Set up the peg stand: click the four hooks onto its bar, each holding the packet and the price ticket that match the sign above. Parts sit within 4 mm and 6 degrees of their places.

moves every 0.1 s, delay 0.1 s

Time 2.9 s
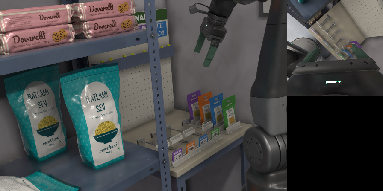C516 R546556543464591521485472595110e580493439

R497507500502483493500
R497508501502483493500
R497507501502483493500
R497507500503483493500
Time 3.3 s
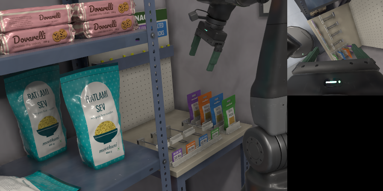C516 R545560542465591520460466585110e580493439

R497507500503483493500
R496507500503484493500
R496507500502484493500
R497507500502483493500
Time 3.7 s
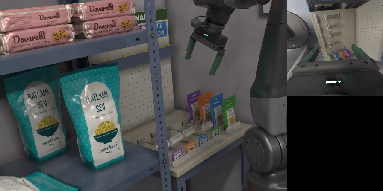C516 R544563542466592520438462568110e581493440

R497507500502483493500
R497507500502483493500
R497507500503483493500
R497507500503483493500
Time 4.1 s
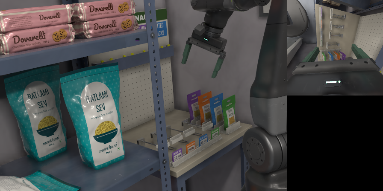C516 R543566541467592520420462546110e580492440

R496507499502483493500
R496507499502483494500
R497507500502483494500
R497507500502483493500
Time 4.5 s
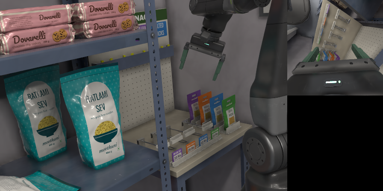C516 R542569540468593519409464521110e580492441

R497507500502483493500
R497507499502483494500
R497507499502483494500
R497507499503483493500
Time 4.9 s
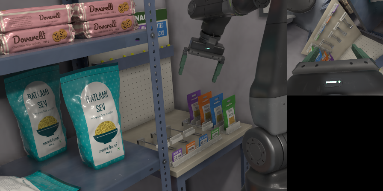C516 R541572539469593518405470494110e580492442

R496507499503483493500
R496506499502483494500
R497506499502483494500
R497507499502483494500
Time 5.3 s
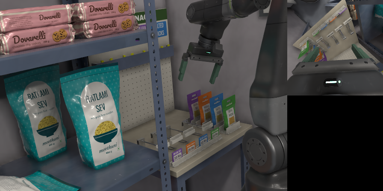C516 R540575538470594518409477467110e581492442

R497507499502483494500
R497507499502483494500
R497507499502483493500
R497506499502483493500
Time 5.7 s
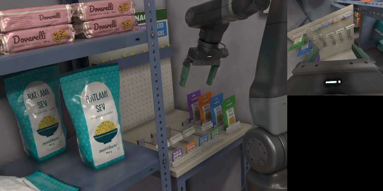C516 R539578537471594518419486443110e581492443

R497506499502483494500
R496506498502483494500
R496507498502483494500
R497506499502484495500
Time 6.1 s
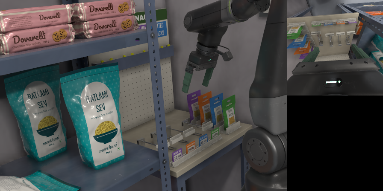C516 R538581536472594518436495423110e581492443

R498504499501488496500
R499502499501493497500
R499501499500497499500
R500501500500498500500
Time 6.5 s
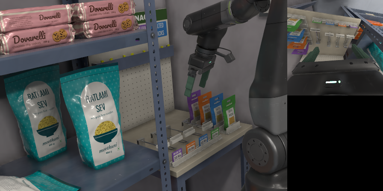C516 R538582535472595517446500416110e581492443

hold
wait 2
R499499500
R497500500 B500500498
R496500500 B500500497
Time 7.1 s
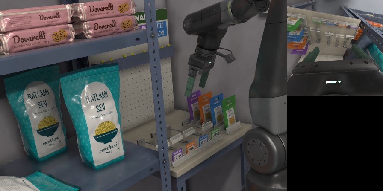C516 R538582536472594517447500415110e581492443

R496500500500499500500 B499500495
R495500501 B499500494
R493500501500498500500 B499499492
R491500501 B499499491
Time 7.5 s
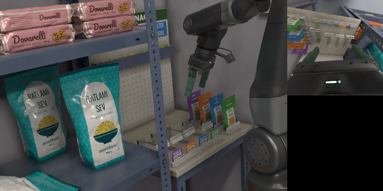C516 R538582535472594517447500415110e581492444

R491500501500498500500 B499499489
R490499501500497500500 B499500488
R489499501500497500500 B498500486
R487500501500497500500 B498499485
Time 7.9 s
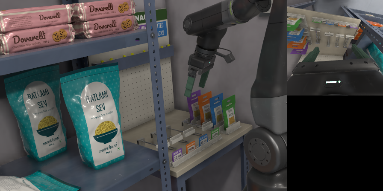C516 R538582535472595517447500415110e582492444

R486500501500497500500 B498499484
R486500502500497500500 B498499483
R485500501500496500500 B498499482
R484500501500496500500 B498499481
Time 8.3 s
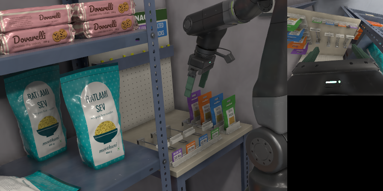C516 R538582535473595517447500415110e584492444

R483500501500496500500 B498499480
R482500500500495500500 B498499479
R481500500500495500500 B497499478
R481500500500496500500 B497499478
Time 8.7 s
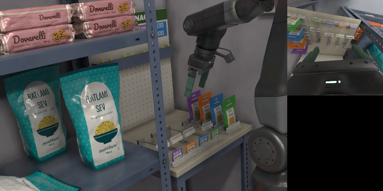C516 R538583535473595517447500415110e586492445

R481499499500496501500 B497499477
R480499499500495501500 B498499476
R480500499500495500500 B498499476
R479500499500495500500 B497499476
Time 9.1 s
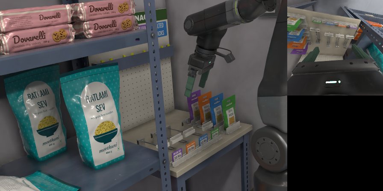C516 R538582535473595517447500415110e587492446

R479500498500495500500 B497499475
R480499497500495500500 B497499475
R480500498500495500500 B497499475
R480500497500495501500 B497499476
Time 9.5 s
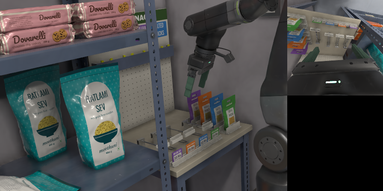C516 R538582535473595517447500415110e589492447

R480500496500495501500 B497499476
R480500496500495500500 B497499476
R480500496500495500500 B497499476
R481499496500495500500 B498499476
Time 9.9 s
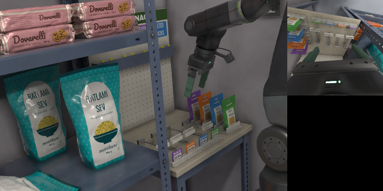C516 R538582535473595517447500415110e591492448

R481499496500495500500 B498499477
R482500496500496500500 B498498478
R483500495500496501500 B497498478
R484500495500496501500 B497499479
